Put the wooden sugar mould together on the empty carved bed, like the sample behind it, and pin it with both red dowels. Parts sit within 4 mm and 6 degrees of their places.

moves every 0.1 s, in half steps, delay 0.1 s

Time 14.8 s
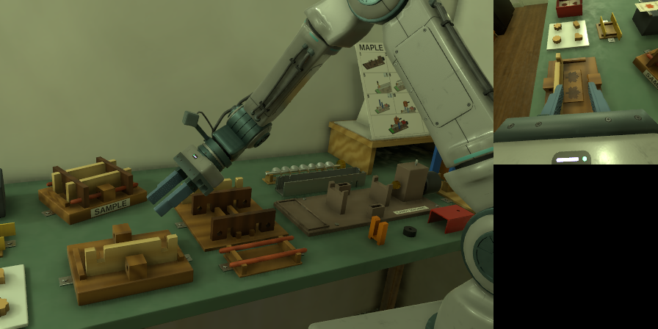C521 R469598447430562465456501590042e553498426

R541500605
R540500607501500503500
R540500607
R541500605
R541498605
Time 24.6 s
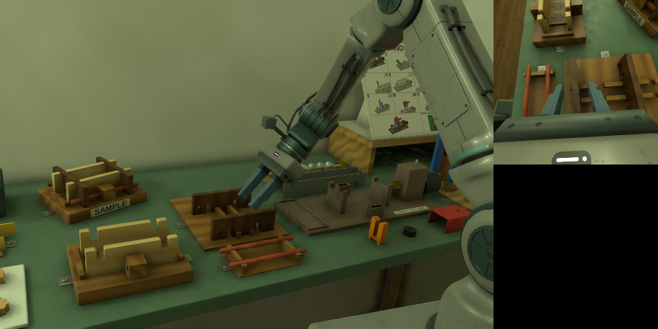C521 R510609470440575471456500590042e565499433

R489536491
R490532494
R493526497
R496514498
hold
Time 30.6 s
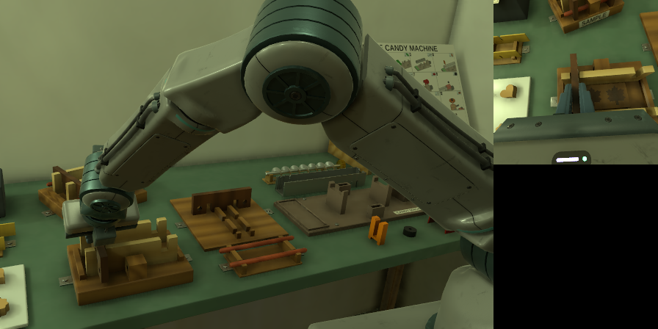C521 R444610431472575560590499544011e515513352

R502504501
hold
hold
R500500500500500500531
hold
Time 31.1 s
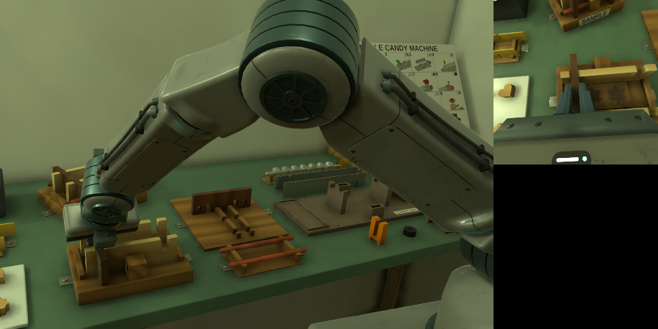C521 R444611431471574560590499544015e515513352

hold
hold
R501496498
R502476494
R507452494
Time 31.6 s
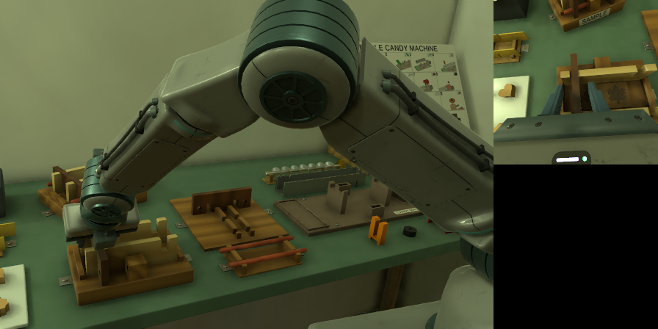C521 R444609430471574560590499544042e516512352

R520438510500488500500
R532442533501476503500
R544464555503468503500
R546486562502462505500
R547498565500460504500
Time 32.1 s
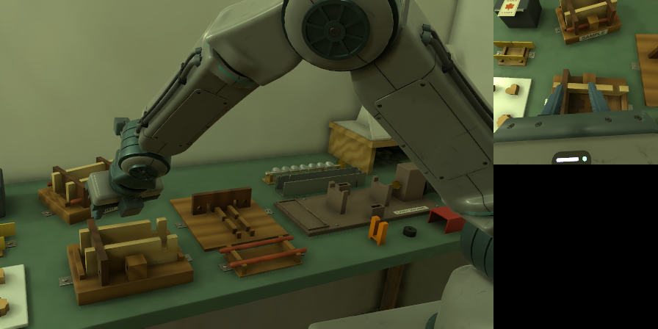C521 R452599439458573554579500561042e525499362

R546498567500460504500
R548498567502460505500
R547498565502460505500e545474611
R548498563502460505500e549480613
R549496565502460505500
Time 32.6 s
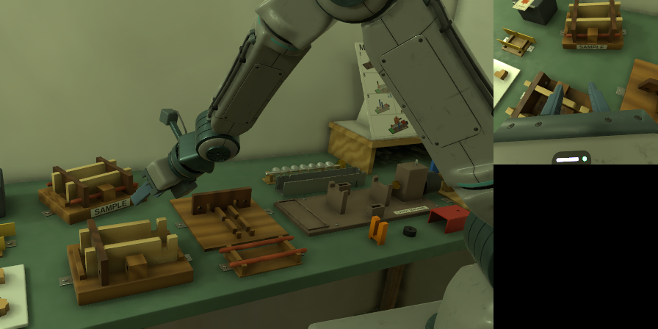C521 R464598455439570536552502585042e536491388

R550498564502460505500
R548500563500460504500
R550500564501460503500
R552500562501460503500
R552500562503460503500
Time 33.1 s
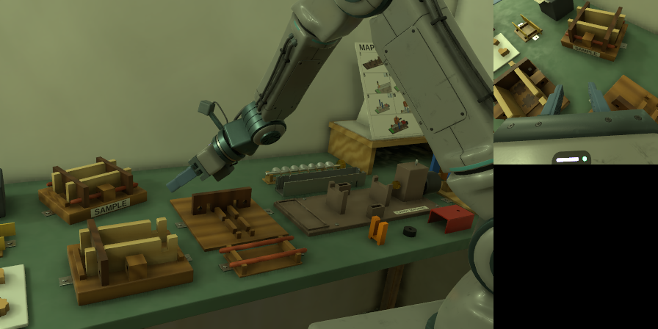C521 R476598471427567513519502598042e543493409

R552500562502460505500
R550500562502460505500
R552500562502460505500
R553500561502460505500
R553504561502460505500
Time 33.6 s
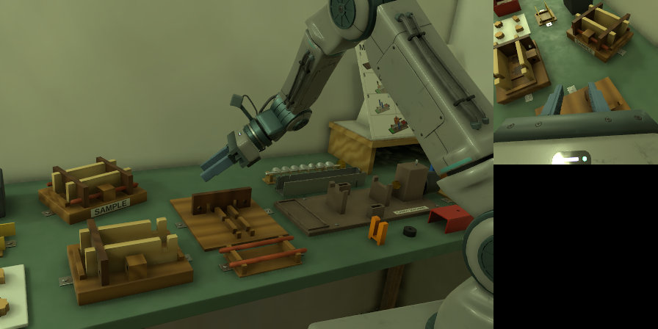C521 R489598487424564488484500599042e547504428

R549512559502460505500
R544522555501462503500
R528534537501472503500
R512538518501484503500
R500526504
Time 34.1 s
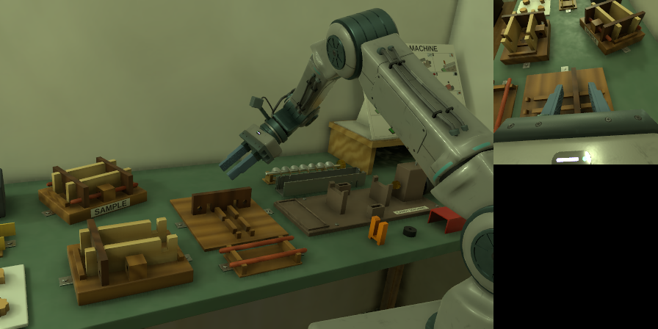C521 R498604498429562468458499591042e551520444

R499510502
Re493504497
hold
hold
R497512497498500499500
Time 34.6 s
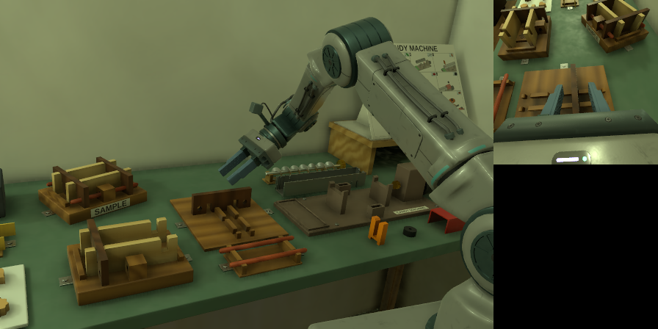C521 R498606499429562467457498590042e550522444

R492526493
R489538491499498497500
R489538491499498497500
R490536492
R492528494
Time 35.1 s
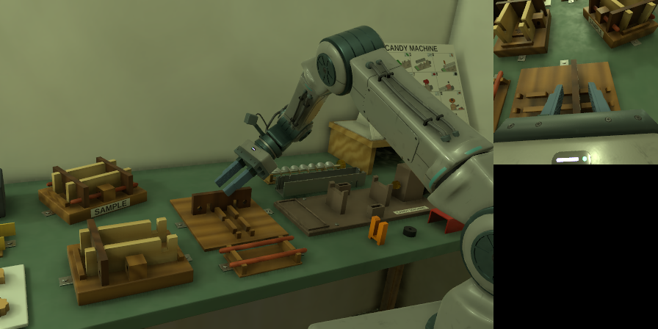C521 R496614497430563466456500590042e547526445

R495514496
hold
hold
R500500500500500500460
R500500500500500500460
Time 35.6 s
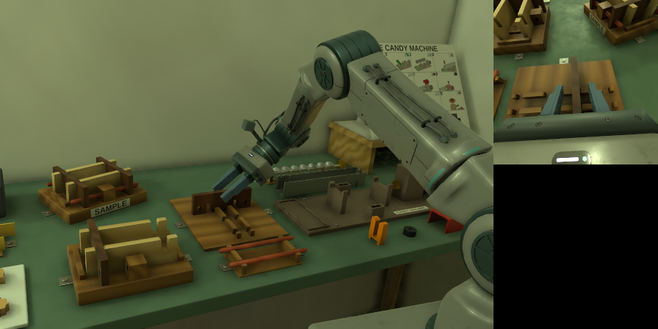C521 R495616496430563466456500590031e547527446

R502500501500500500469
hold
hold
hold
R500476500
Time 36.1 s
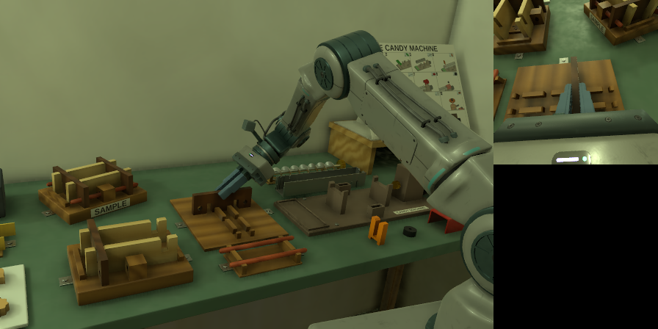C521 R496616496430563466456500590011e547527446

R498450499
R497418497500502500500
R495402491500506500500
R489404480500518500500
R481422466499528502500
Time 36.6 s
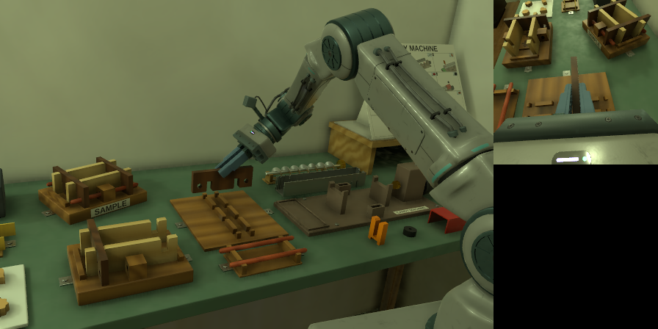C521 R494597495428563470462500592011e549514438

R474454457499536502500
R473480454500538500500
R473496454498538499500
R473498454498538499500
R475500455500540500500e494456435
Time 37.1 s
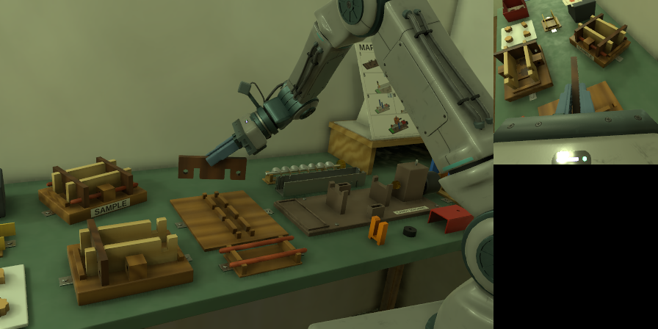C521 R487591483422562494493501600011e549497421

R476500453500540500500
R476500453500538500500
R476500453500538500500
R478500454500540500500
R477500452500540500500
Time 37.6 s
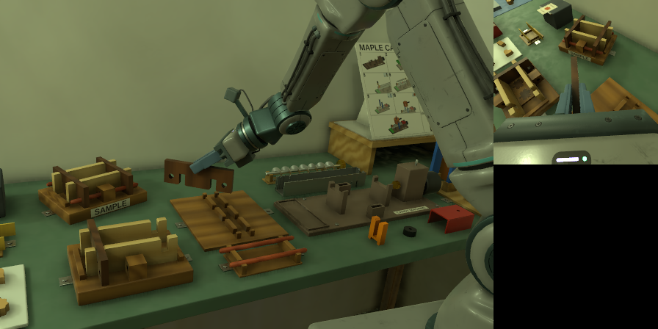C521 R481591471425562522528500596011e549488405

R477500452500538500500
R478500454498538499500
R480500455498540499500
R480500453500540500500
R479500450500540500500
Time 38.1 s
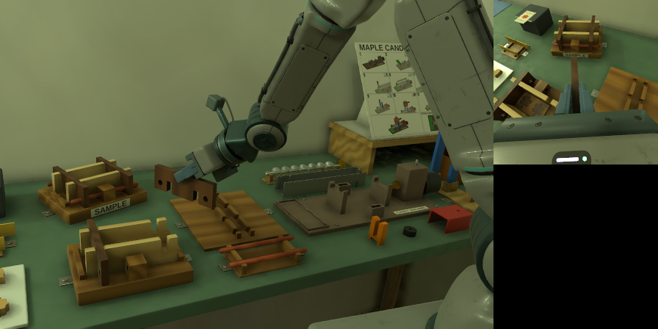C521 R476591459437563545559501581011e544485387

R481500451500540500500
R480500453500540500500
R479500452500540500500e441550353
R479504450502540501500e440568346
R479506450502538501500
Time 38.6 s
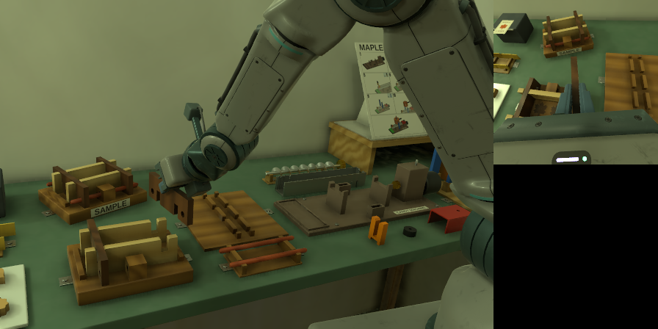C521 R471592447457563564583500556011e531494355

R485516463502528501500
R489526478502518501500
R497522492
hold
hold
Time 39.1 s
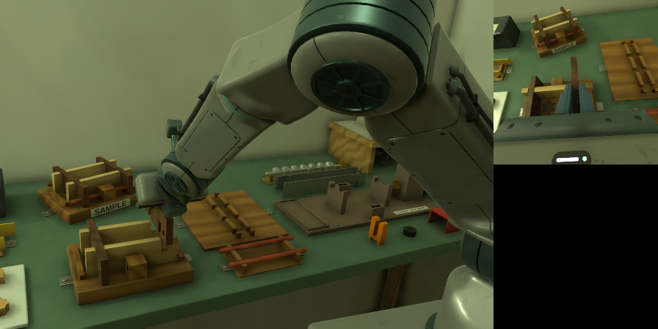C521 R469596441466562571590500543011e525507339

hold
R500510504498500499500
R501522509
R501536509
R501546503
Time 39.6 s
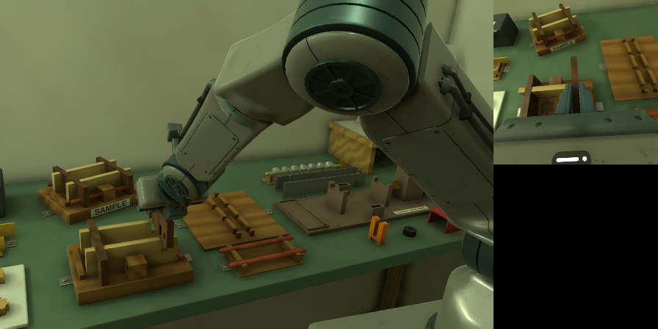C521 R469600443466563570590500543011e522508341

R503548499
R502544501
R502536501
R500528500
R500514500501500498500
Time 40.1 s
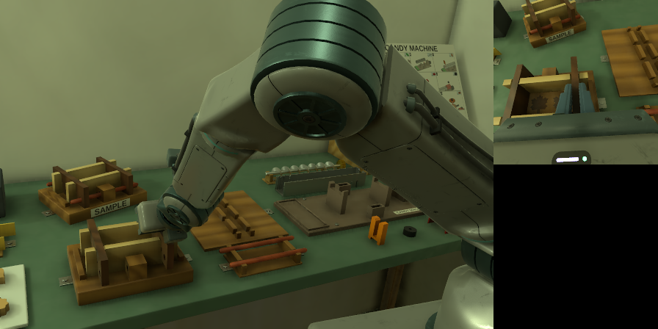C521 R469610443466563570590500543011e517514343

R500504500
hold
hold
R502502501500500500531
hold
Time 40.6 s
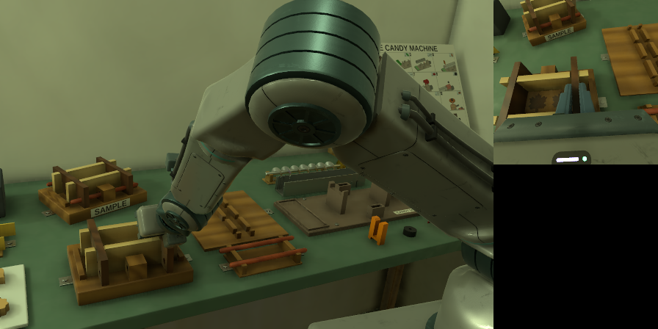C521 R469611443467563570590499543019e517515342

hold
R500498500
R501486498
R502466494
R511448494500494500500
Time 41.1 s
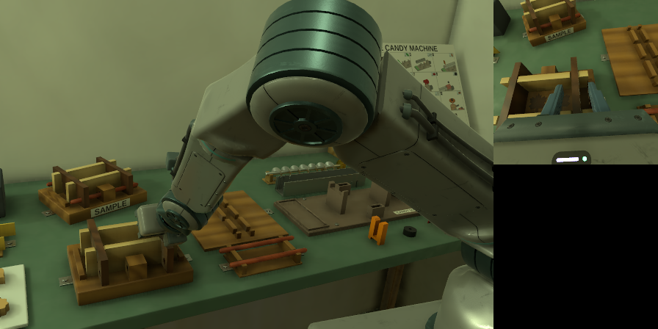C521 R469608442467563570590499543042e518513341

R526438495500484500500
R540448508500474500492
R547472517498468499500e559410600
R546494521499464497500e552426614
R546498521501462498500
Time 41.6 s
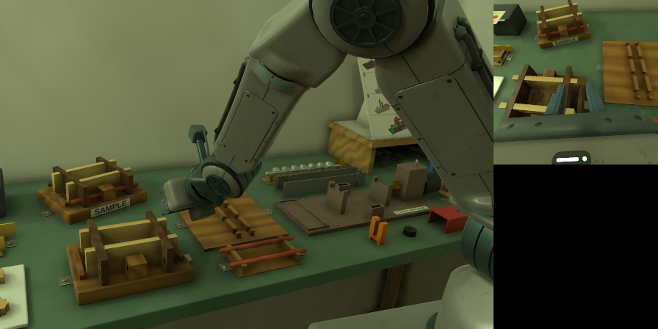C521 R478598444452564561578499562034e532493358

R546498519500460500500
R547498517500460500500
R546500519500462500500
R547500517501462498500
R549500518498460499500
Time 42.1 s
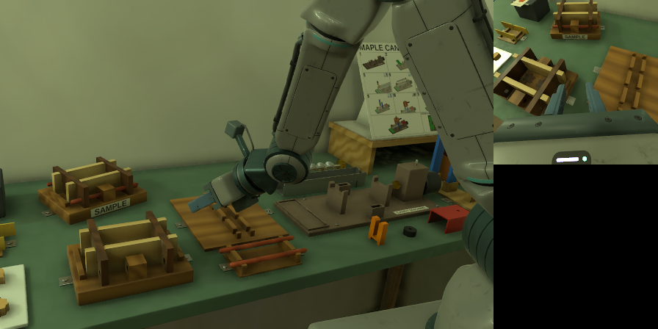C521 R490598449435563542553498585034e543485381

R551500517498460499500
R551500517499462497500
R550500516501462498500
R550500516501460498500
R551502517499460497500
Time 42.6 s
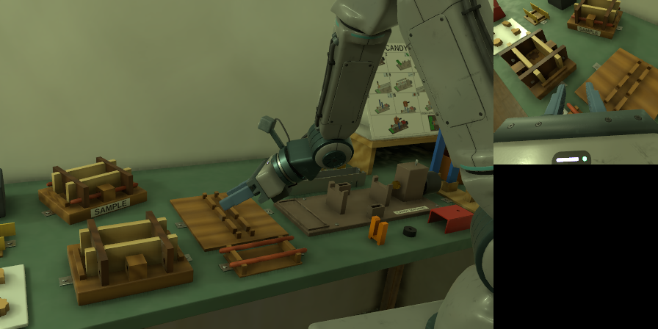C521 R503598453425564517521498598034e549485397

R552500515499460497500
R552500515500462500500
R551500517500462500500
R552502515501462498500
R552506515499460497500
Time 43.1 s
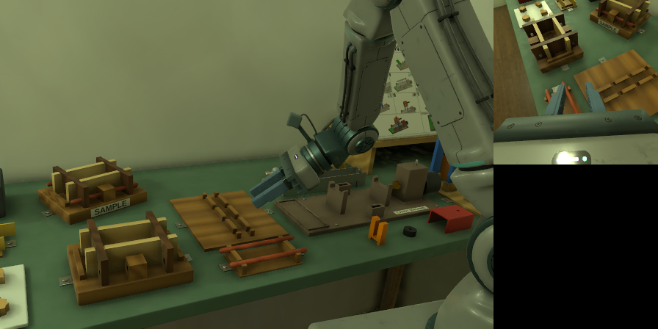C521 R516598457425565491487498599034e551489410

R552514515499460497500
R548534515500464500500e485548563
R539560510500468500500
R526572504500476500500
R512562503500488500500
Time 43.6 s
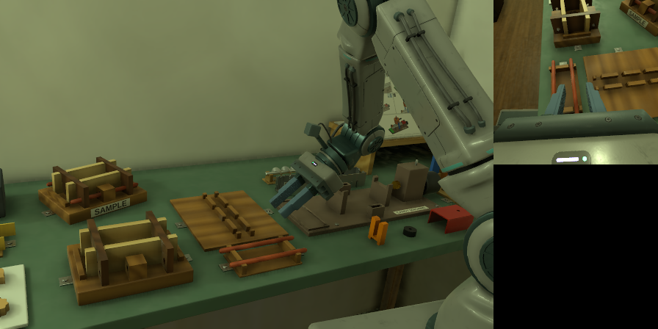C521 R527608460431565469458499591034e547502426

R503540499500496500500
R498518499
hold
hold
hold
R494518493
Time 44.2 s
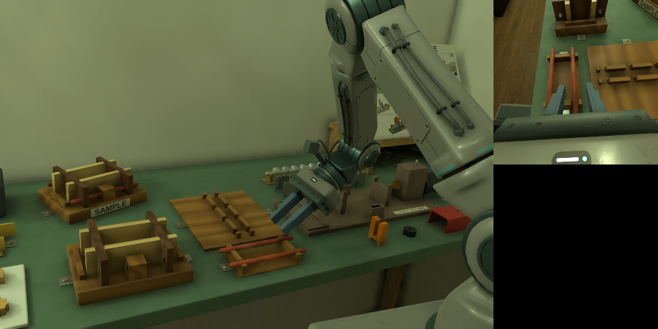C521 R527614460432565468457499590034e546506429

R487534488498500499500
R486542488e478530511
R489536491498500499500
R493522495
hold
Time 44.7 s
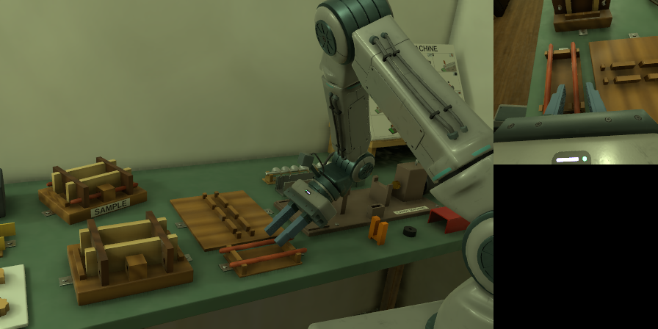C521 R525622457432565467457500590034e543511431

hold
R500500500500500500466
hold
hold
hold
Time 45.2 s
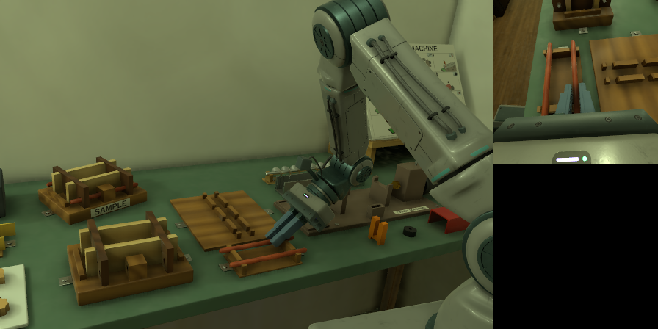C521 R525622457432565467457500590009e543511432

hold
hold
R500478500
R494460504
R471456518
R440470536
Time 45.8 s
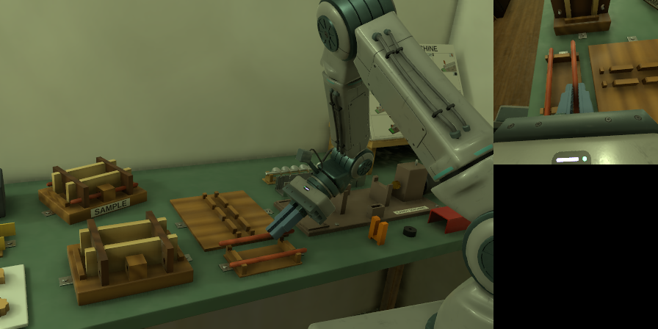C521 R523616459432565467457500590009e544507429

R417488548
R410500550e469530502
R408508536e464532498
R408512514e464526492
R426510496
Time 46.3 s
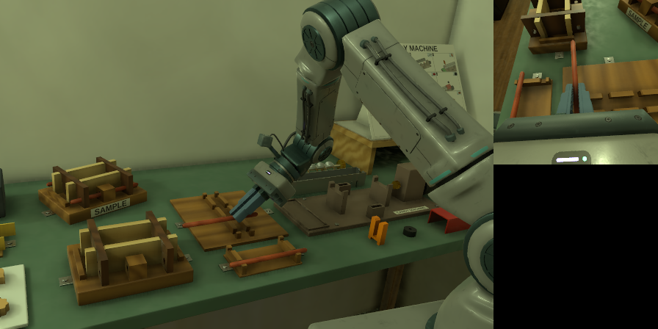C521 R500616468432565466456501590009e536513428

R453506489
R478502491
hold
R500500500
hold
hold
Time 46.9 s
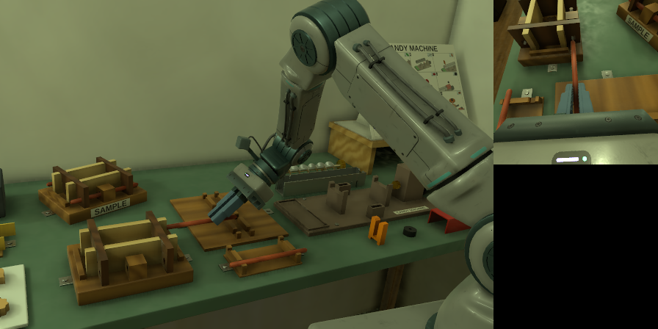C521 R494617467432565467457500590009e534514426

hold
R494500498
R487502495
R481502492
R481500492
R479498489
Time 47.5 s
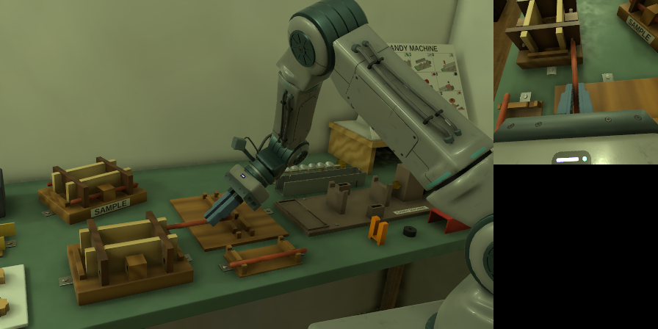C521 R491617466432566467457500590009e533514425

R473498487
R461500480
R452500476
R444500473e476502473
R444500473
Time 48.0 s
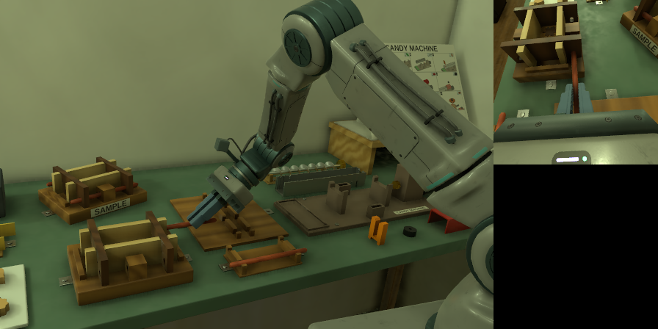C521 R480617461432565467457500590009e529514421

R450500475
R460498481
R479498489
hold
R500500500
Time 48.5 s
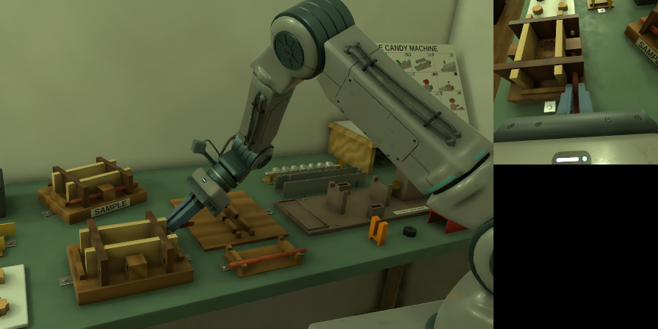C521 R472617456432566467457500590009e527514417

R500500500
R500500500500500500515
hold
hold
hold
hold
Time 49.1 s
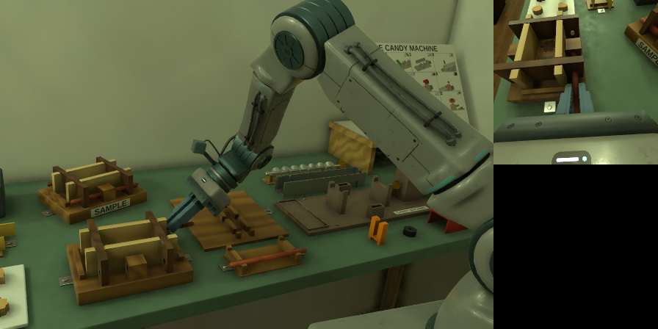C521 R472617457432566467457500590024e527514417

hold
R504500502
R517502507502500494500
R534504516505500489500
R554506526509500482500
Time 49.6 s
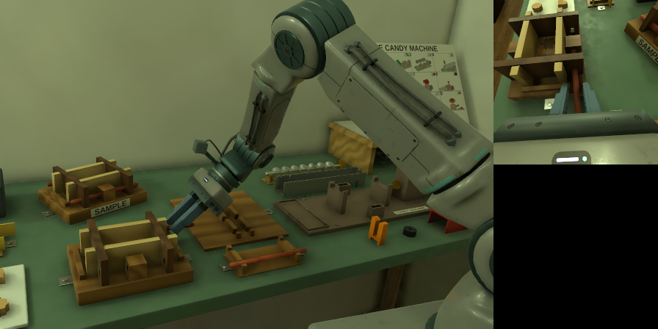C521 R475617458434568468457500590024e527514417

R568508534511500479500
R559508531510500480500
R541506521506500485500
R520502510
R507500503
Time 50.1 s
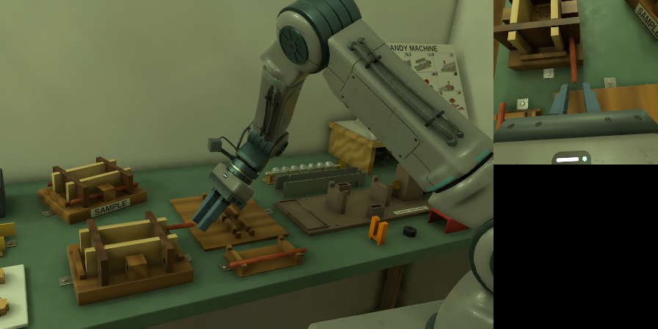C521 R487619464445579473457500590024e528512417

Re494504498
R500500500500500500476
hold
hold
hold
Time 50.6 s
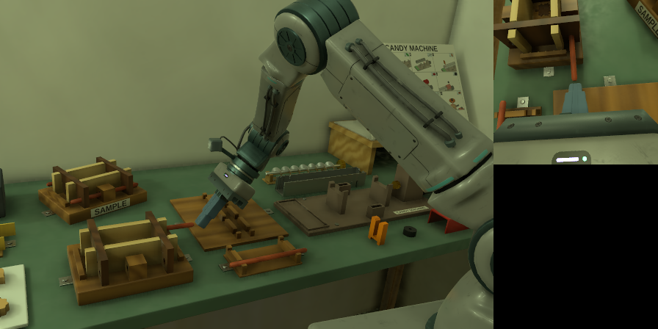C521 R487619464445579473457500590000e528512416

R498500499
R490500494
R477500488
R462500482
R453500478
R450500475
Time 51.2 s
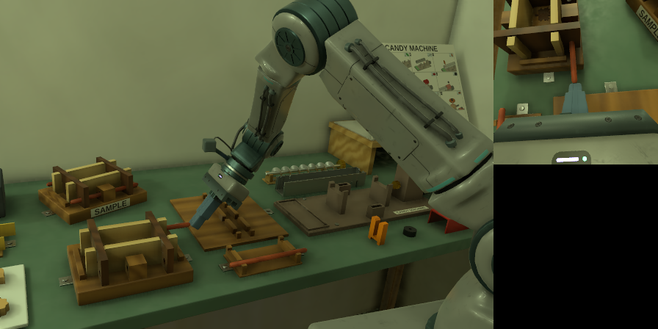C521 R482619462445579473457500590000e526512414

R453500477
R463500480
R475498488
R487498495
hold
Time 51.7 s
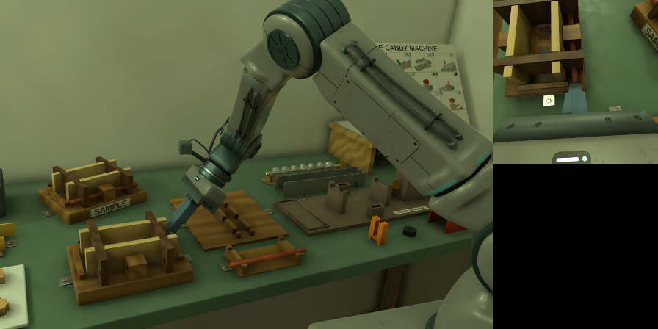C521 R472619457445579473457500590000e523513411

hold
hold
hold
R519490508
R540478514e514484502
R568470513499500502500e526472504
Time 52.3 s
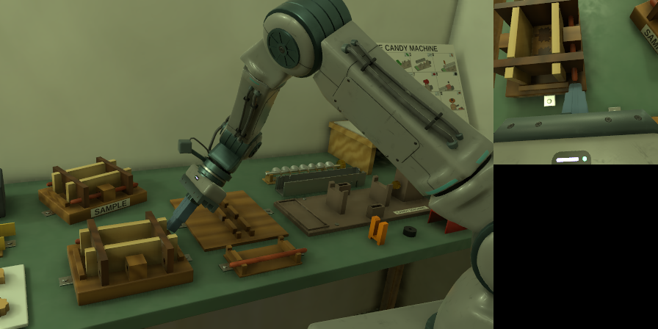C521 R476617458445579473457500590000e525511411

R589472504498500504534e537464509
R603482492498500506500e542462513
R607490481497498507500e541468515
R606494474496498509500e541472517
R606496474494500508500
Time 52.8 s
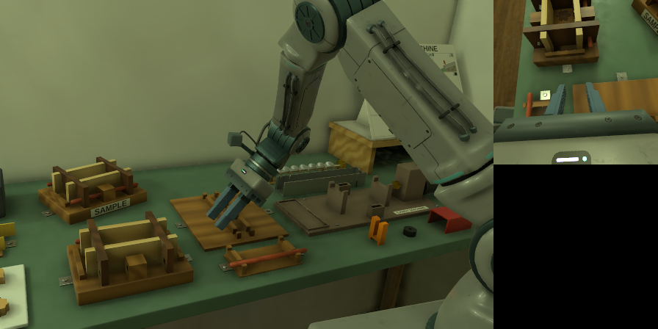C521 R500612456440575471456499590034e535503414

R608496475495500507500
R608496475495500507500
R604498473497498507500
R596502477497498507500e534500529
R574510483496498505500e518510529
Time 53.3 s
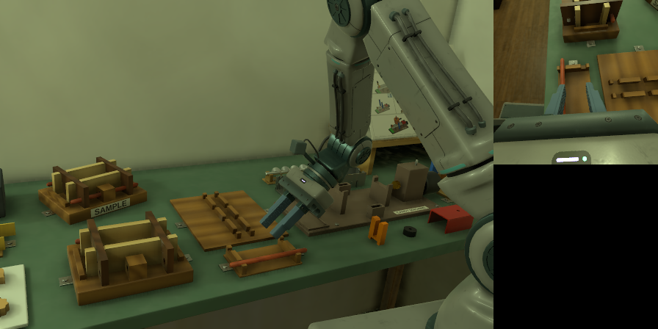C521 R527612449435569469456499590034e546499420

R548518489
R522514494
R508506497500500500500
hold
hold
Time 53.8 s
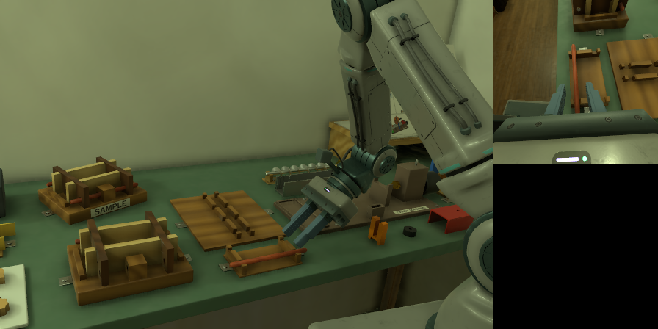C521 R533614447434568468456500590034e547501424

R491516496
R483532493497500501500
R481540492
R487536495
R495522496
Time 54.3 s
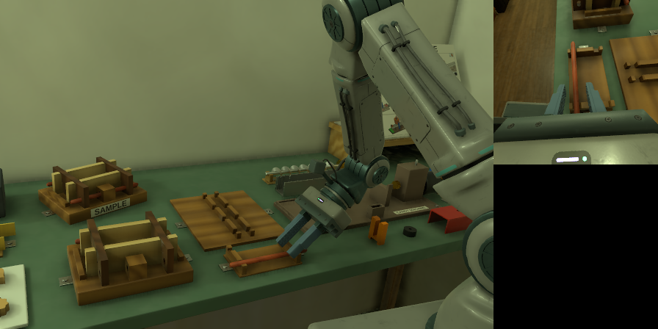C521 R530621446434568467456501590034e544506427

R498508499
hold
R500498500500502500466
hold
R500500500500500500500
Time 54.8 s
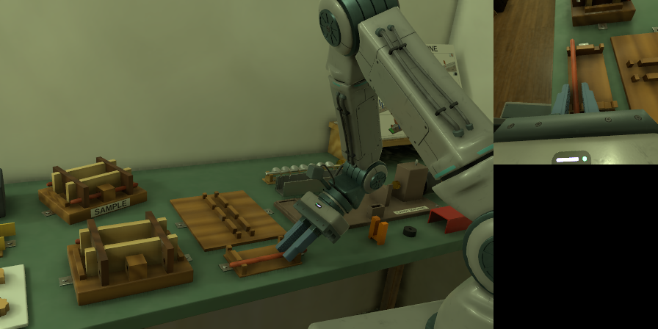C521 R530622446434568468457501590009e544506428

hold
R500500500
hold
hold
R500478500
R492458499e506470470
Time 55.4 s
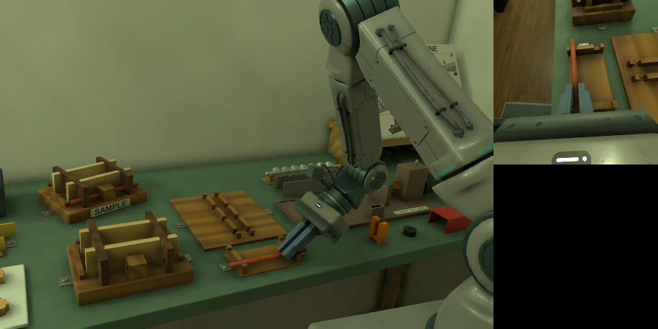C521 R530621446434568468457501590009e544505427

R461458495e493470458
R426476491e481482457
R404494487e470492462
R407506479502500501500e466500467
R426510476
